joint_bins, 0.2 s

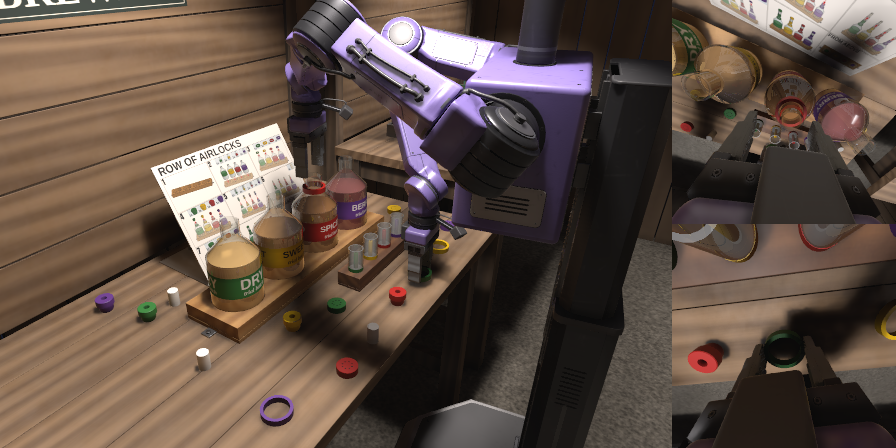R joints 108 -2 37 130 -103 -45 152, 232 -62 26, 0 0 -100, -9 -100 0, 54. L joints 121 -3 52 76 -24 -78 83, 508 -52 248, 0 0 -100, 4 -100 0, 74. Torso joints 745. Base. Camera -14 917 671, 38 -80 -46, -91 -42 -1

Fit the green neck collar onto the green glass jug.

156 145 132 138 161 134 99 119 141 152 128 145 129 120 127 201 128 128 128 128
